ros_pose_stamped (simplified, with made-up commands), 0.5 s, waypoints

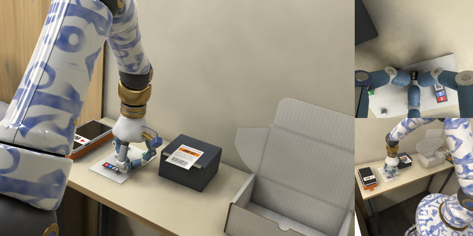R 512 143 10, 0 0 -100, -70 72 0, 11, tips 0 -14 132, 12 8 132, -10 6 131. Base. Camera -156 -310 558, 80 40 -44, 50 -86 12
pose: {position: {x: 0.5116, y: 0.1434, z: 0.0095}, orientation: {x: 0.376, y: -0.927, z: 0.001, w: 0.001}}
gripper: {position: 0.0109}
thumb: {thumb_x: 0.0000, thumb_y: -0.0144, thumb_z: 0.1320}
index: {index_x: 0.0118, index_y: 0.0075, index_z: 0.1315}
middle: {middle_x: -0.0103, middle_y: 0.0061, middle_z: 0.1307}
base: {forward: 0.0000, left: 0.0000, turn_left: 0.000}

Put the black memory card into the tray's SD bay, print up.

pose: {position: {x: 0.5123, y: 0.1437, z: 0.0179}, orientation: {x: 0.382, y: -0.924, z: -0.001, w: 0.001}}
gripper: {position: 0.0089}
thumb: {thumb_x: 0.0000, thumb_y: -0.0127, thumb_z: 0.1310}
index: {index_x: 0.0107, index_y: 0.0059, index_z: 0.1307}
middle: {middle_x: -0.0108, middle_y: 0.0059, middle_z: 0.1306}
